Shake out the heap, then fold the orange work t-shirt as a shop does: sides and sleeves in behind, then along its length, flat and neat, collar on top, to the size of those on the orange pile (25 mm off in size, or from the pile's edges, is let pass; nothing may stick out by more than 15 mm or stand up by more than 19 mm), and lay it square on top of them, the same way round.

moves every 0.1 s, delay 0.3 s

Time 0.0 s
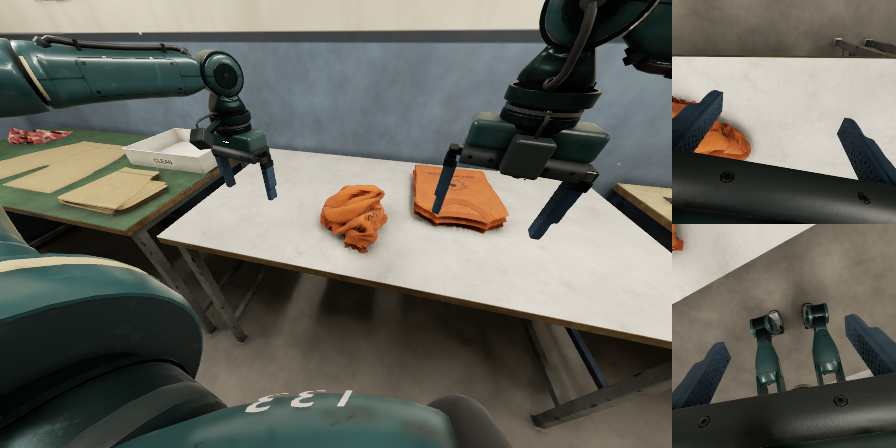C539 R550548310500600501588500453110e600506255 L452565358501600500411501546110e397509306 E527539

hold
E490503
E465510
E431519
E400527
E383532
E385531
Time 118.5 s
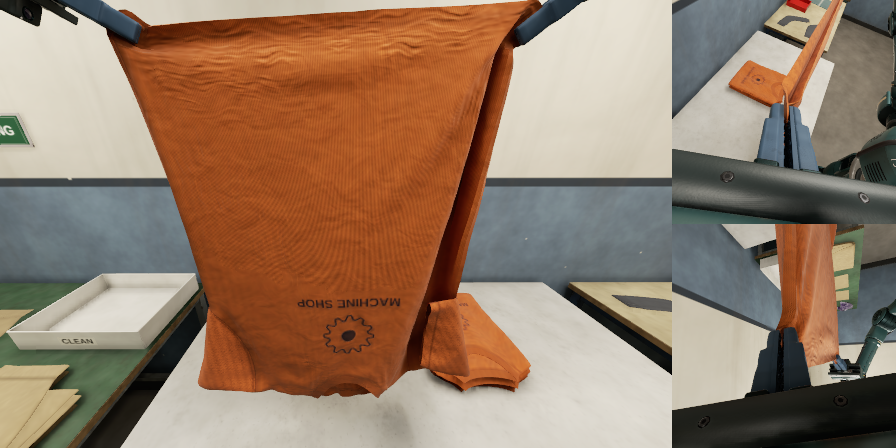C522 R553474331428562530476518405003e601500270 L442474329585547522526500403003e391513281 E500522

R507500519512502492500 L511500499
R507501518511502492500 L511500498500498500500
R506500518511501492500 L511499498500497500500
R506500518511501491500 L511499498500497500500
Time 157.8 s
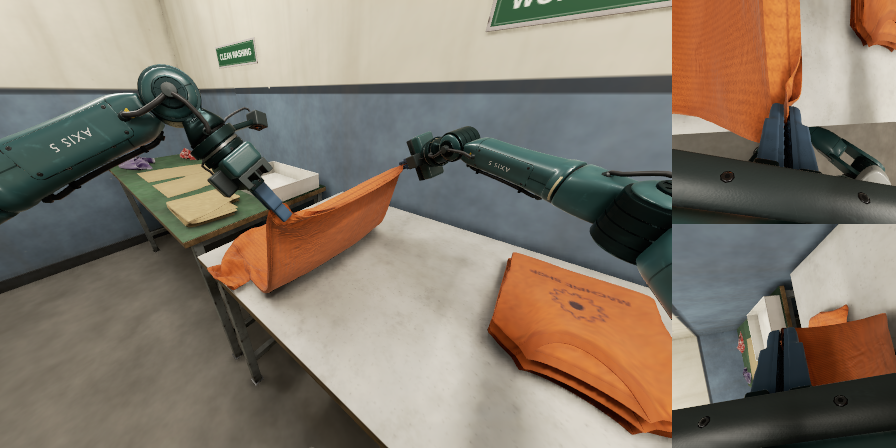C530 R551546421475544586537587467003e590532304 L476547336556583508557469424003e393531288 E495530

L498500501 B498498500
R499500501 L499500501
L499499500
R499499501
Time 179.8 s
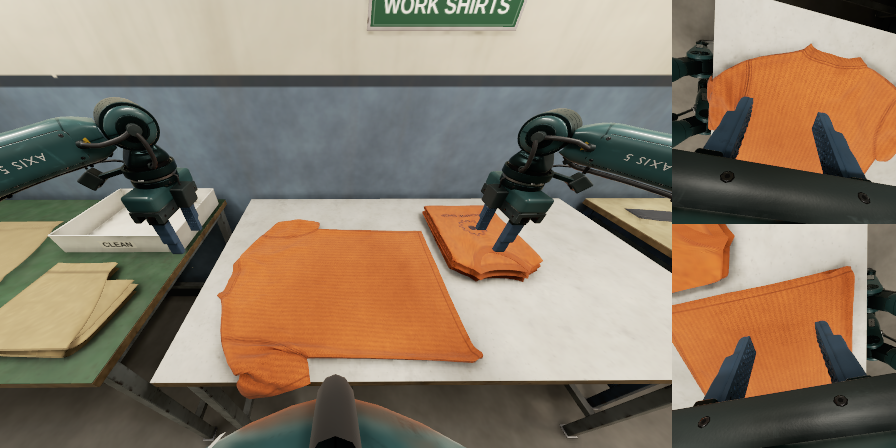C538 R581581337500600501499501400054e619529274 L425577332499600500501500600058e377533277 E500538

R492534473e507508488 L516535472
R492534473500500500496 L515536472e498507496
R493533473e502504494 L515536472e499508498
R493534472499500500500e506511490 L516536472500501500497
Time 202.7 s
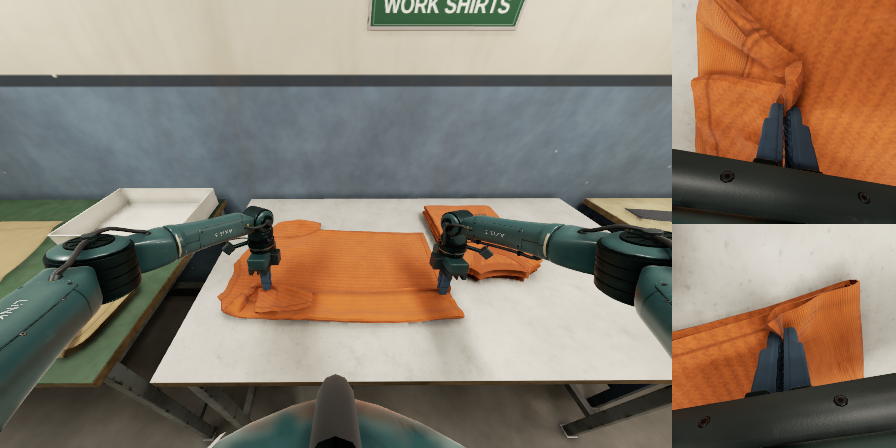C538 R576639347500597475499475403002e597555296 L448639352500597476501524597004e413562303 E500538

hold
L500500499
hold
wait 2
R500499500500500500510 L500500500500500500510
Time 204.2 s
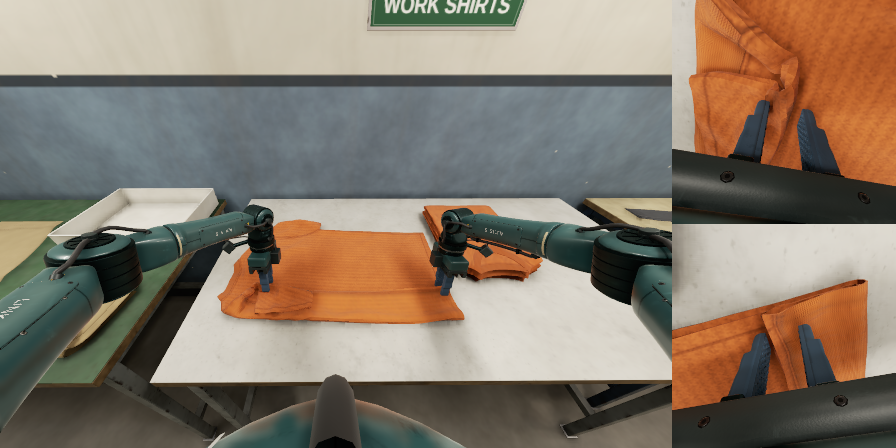C538 R576638349499597475499475403030e596555296 L449638353500597476501524597030e414561303 E500538

hold
R500495504502500500504 L499495503501500500504
R500489508504500500510 L499488507503500500510
R500482511506500500500 L498480509506500500500
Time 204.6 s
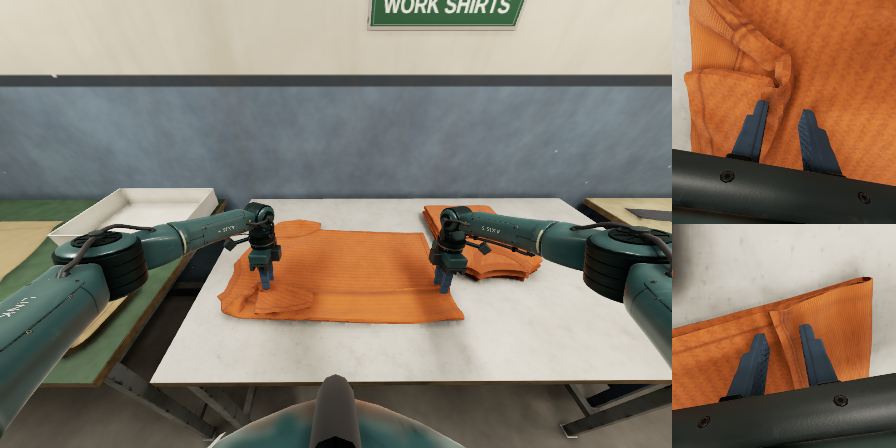C538 R576638350500597475499475403030e595555297 L449638354500597476501524597030e416561304 E500538

R499479512507500500500 L496475508507500500500
R497477513507500500500 L492474506507500500500
R496477513506500500500 L489475504507500500500
R495477512506500500500 L486476502506500500500
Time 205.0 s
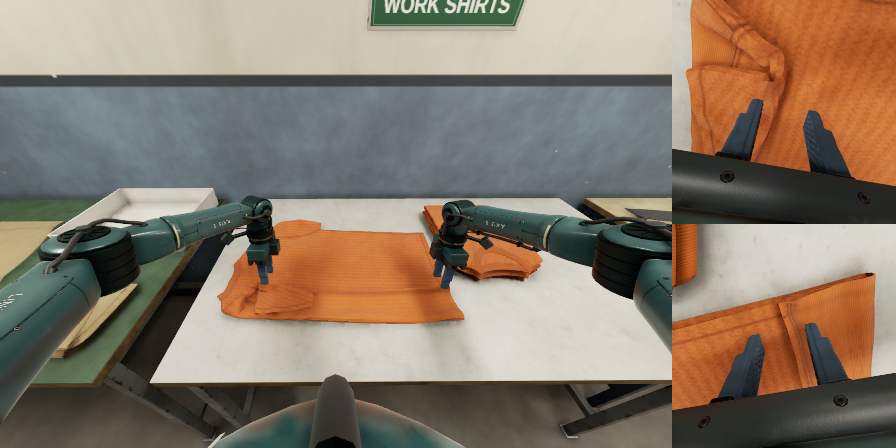C538 R576633353500598482499482402040e596553297 L448632357500598481501519598040e414559304 E500538

R494477512507500500503 L484476500506500500503
R492478511507500500500 L480476499506500500500
R492479510506500500500 L478478496506500500500
R493483507505500500500 L480482495505500499500
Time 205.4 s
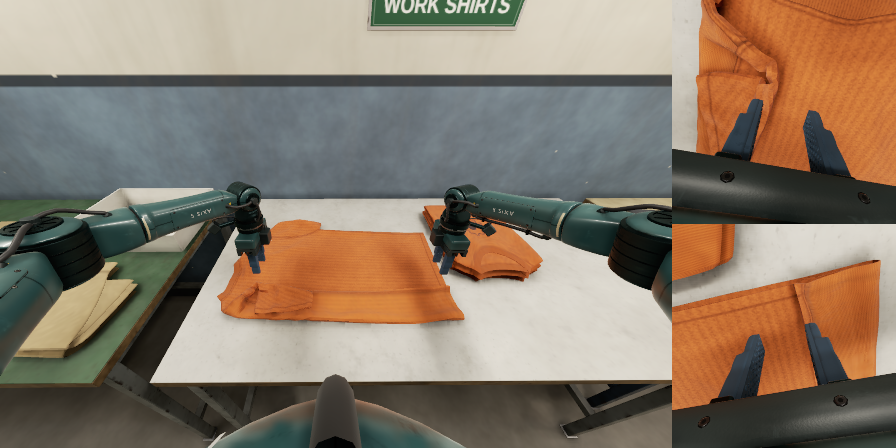C538 R575623359500600491499491400040e599548296 L443621358500600491501509600040e405553301 E500538

R495488505503500500500e500490500 L485488495503500500500
R497494503502500500500 L491494497
L497498499
L500501500500500500500
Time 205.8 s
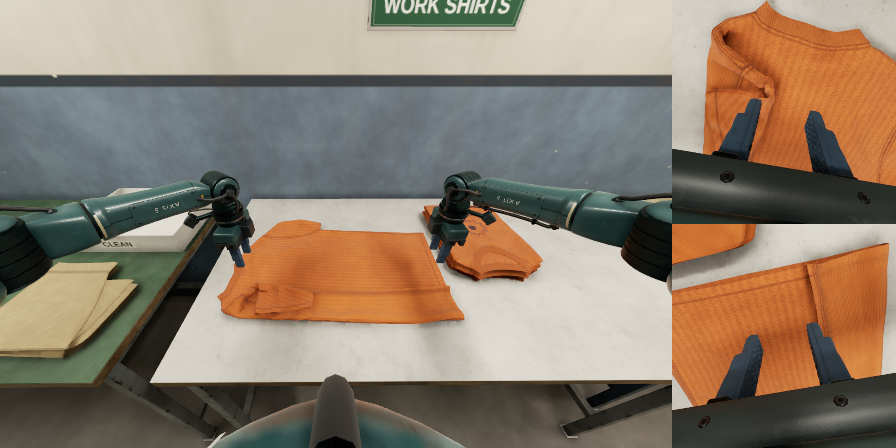C538 R572615362500600499499499400043e600544296 L435613357500600499501501600043e395548296 E500538

hold
L501500499
L502501492502502499500
L505502485505503499497
L507504476508505499500
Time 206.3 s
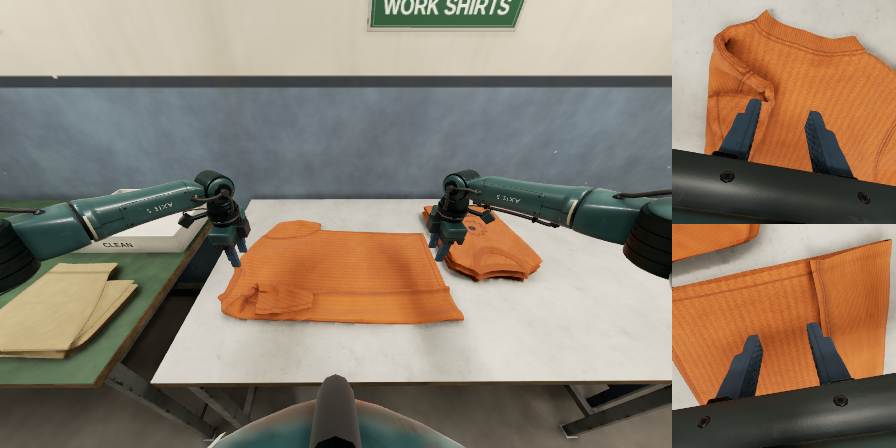C538 R571615363500600500499500400043e600542296 L433612356500600500501500600043e393547294 E500538

L510505471510506499500
L511507469511507498500
L512508470511507498497
L511510473511507498500e484502480
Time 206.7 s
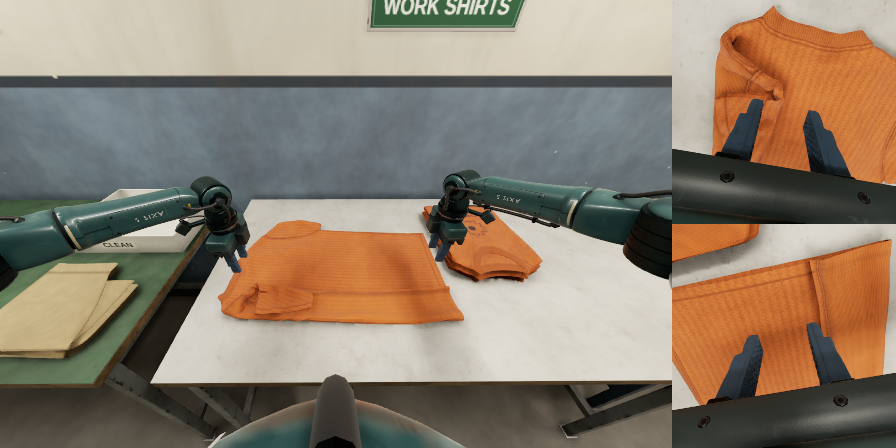C538 R571615363500600500499500400043e600542296 L435613351501600507505493600040e388548290 E500538

L511511475511507498500e486501482
L511512477511507498500
L511512480511507498496
R500499500 L510513483511507498500
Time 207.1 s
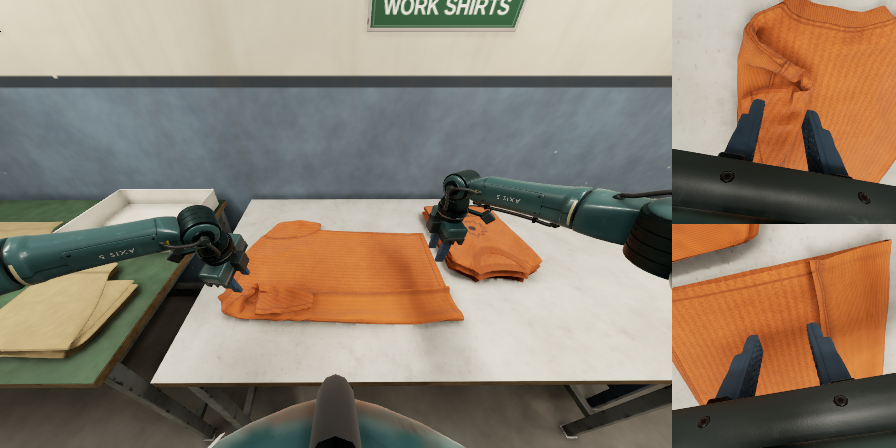C538 R571615363500600500499500400043e600542296 L440617339504597523514477596037e379549281 E500538

L510513485511506497500
L510515487512504497500
L509517488513503496496
L509520490513503496500
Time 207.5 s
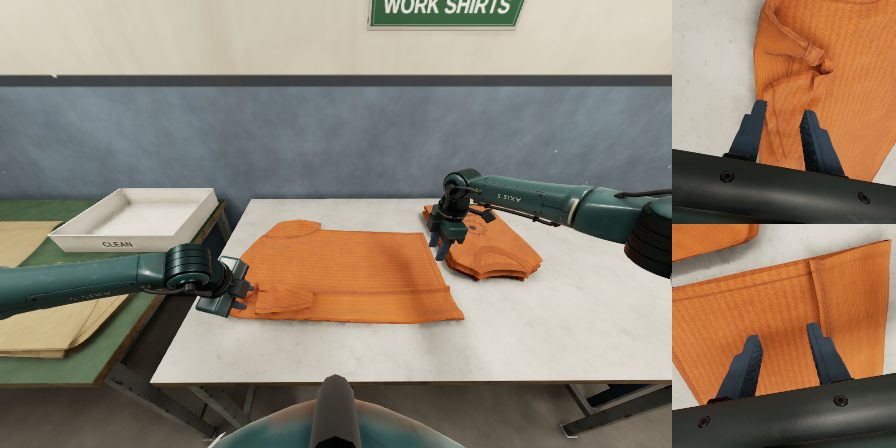C538 R571614363500600500499500400043e600542296 L444621330510592538523461589033e375551274 E500538

L508520492512503496500e499522486
L506513495e500523486
L502505499503500499500e499519486
L500500501e500516488
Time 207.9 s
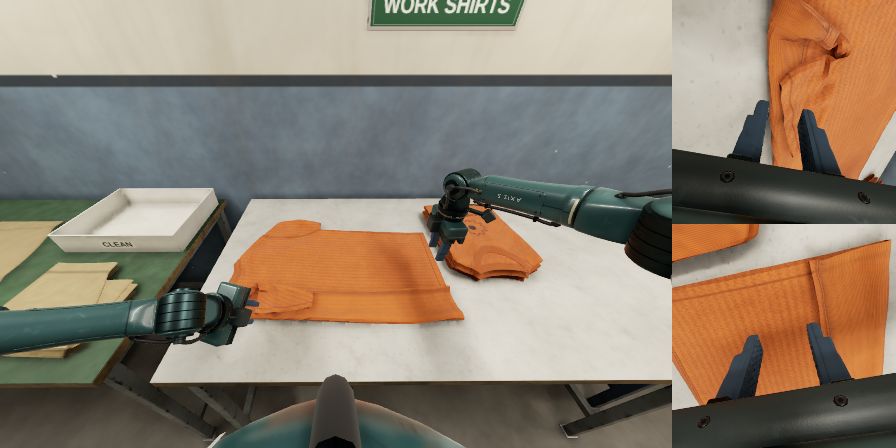C538 R571614363500600500499500400043e600542296 L448628325517583553525445580029e373557269 E500538

Le500515488
Le501516487
Le502516488
Le502516487
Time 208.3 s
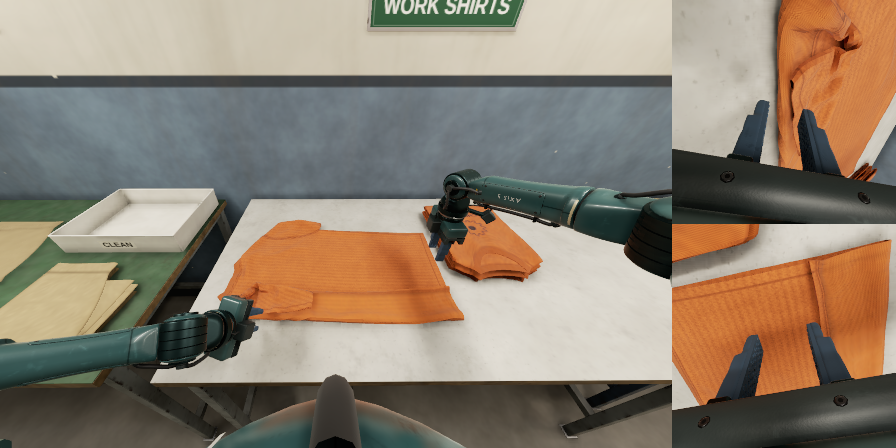C538 R571614363500600500499500400043e600542296 L449632324519579558524439576029e373565264 E500538

Le503516488
Le504517487
L501500500e505518487
L502501500501501500500e507520484
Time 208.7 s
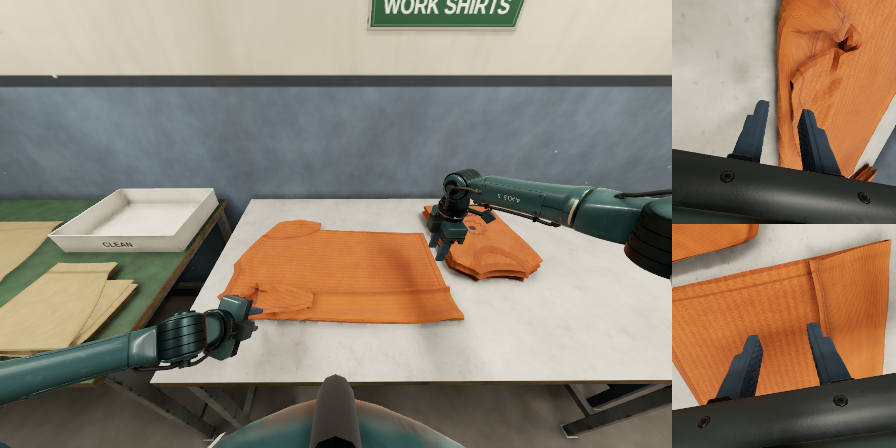C538 R571614363500600500499500400043e600542296 L449632324519579558524439576029e373572258 E500538

L505504500504501499500e511528477
L503508499505501499500e513531470
L500507498503500499500e509521478
hold
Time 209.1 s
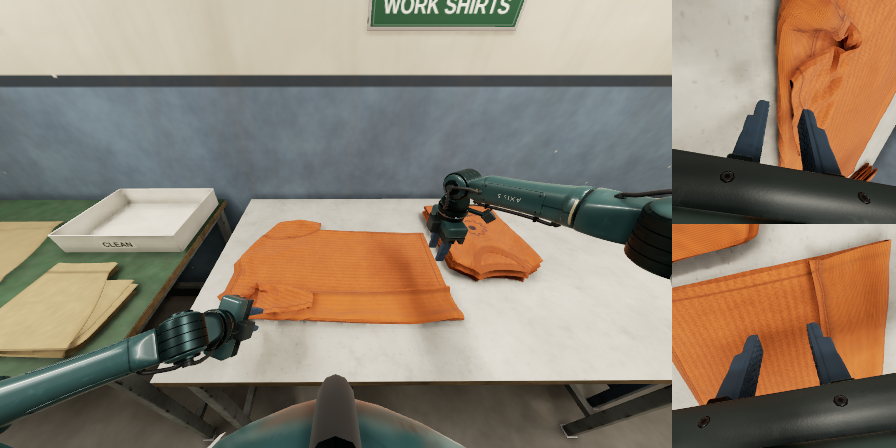C538 R571614363500600500499500400043e600542296 L449632324520579558525439575029e375579253 E500538

hold
hold
L499502505
L497505510
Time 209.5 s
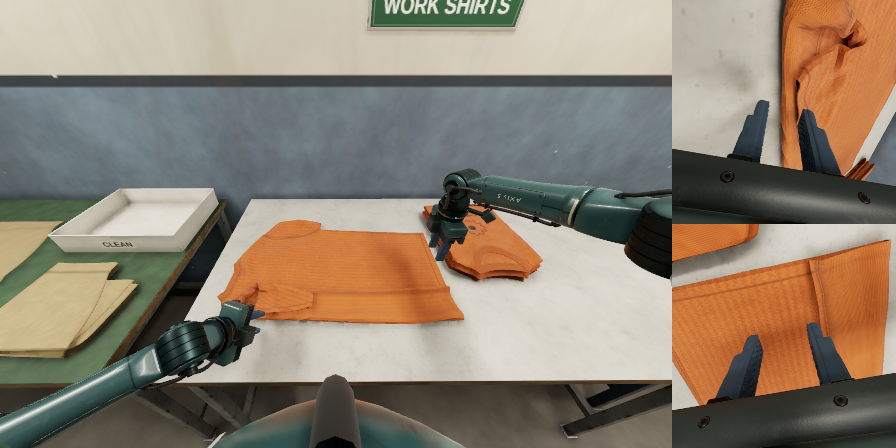C538 R571614363500600500499500400043e600542296 L450634323521577561524436573029e379587244 E500538

L498505512
L499503512500500501500
L501502512
L502501512
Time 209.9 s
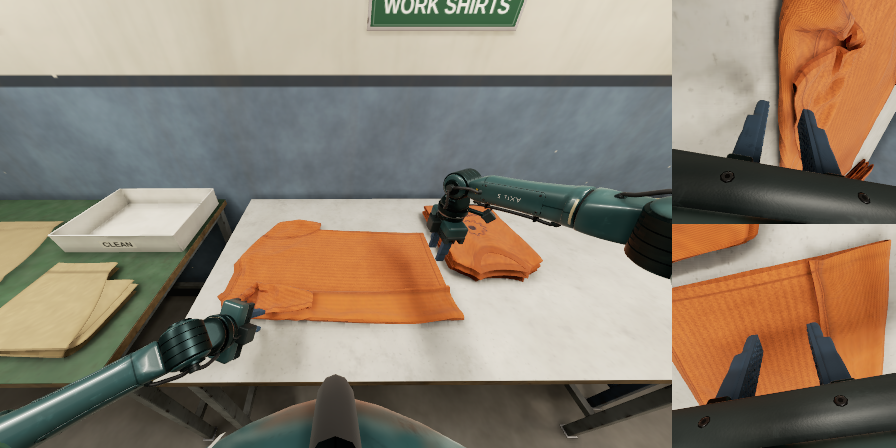C538 R571614363500600500499500400043e600542296 L449635325521576561524436573029e379588245 E500538

L502501513
L502500513
L502501512
L503500511
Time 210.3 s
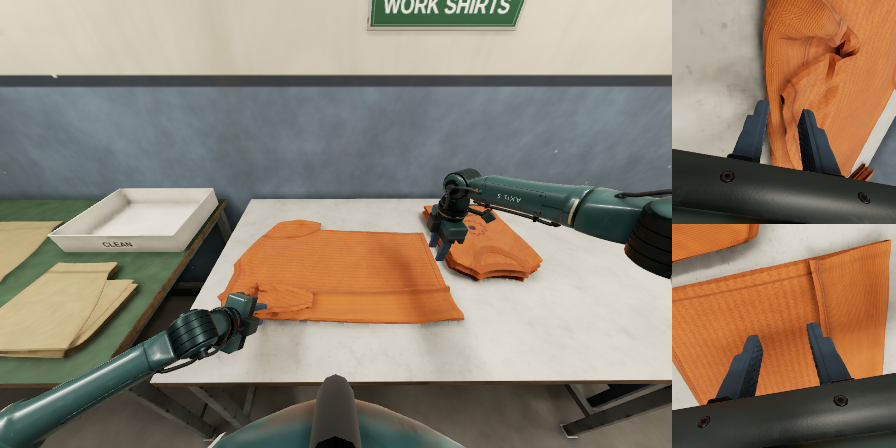C538 R571614363500600500499500400043e600542296 L449636330520577561525436573029e381590248 E500538

L502500508
hold
hold
hold
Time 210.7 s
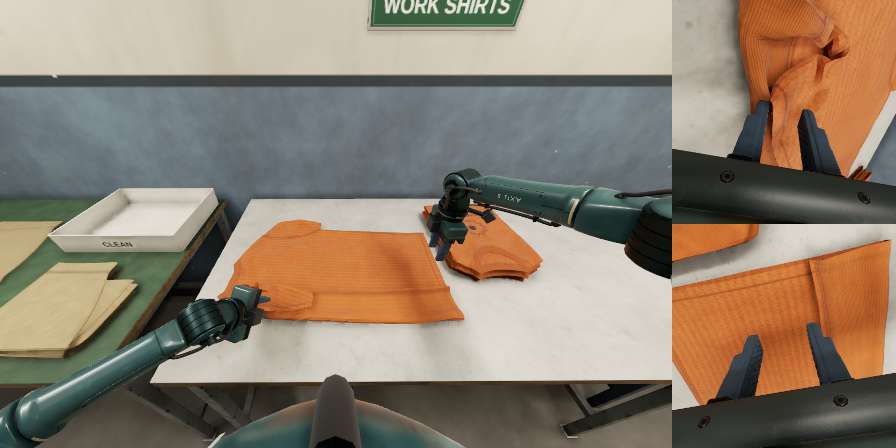C538 R571614363500600500499500400043e600542296 L451636335520577561525436573029e384591251 E500538

L500501500495499501500
L500501501490498503503e505498517
L501501501487497504500
L500501501487497504500
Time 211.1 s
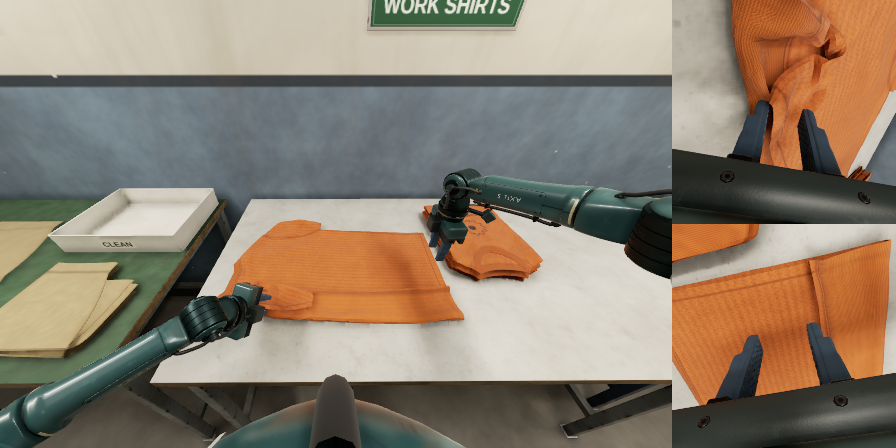C538 R571614363500600500499500400043e600542296 L451636336520577561525436573029e384592252 E500538

L500502501487498504500
L500501501487498504503
L500502501486498504500
L500502501486497503500
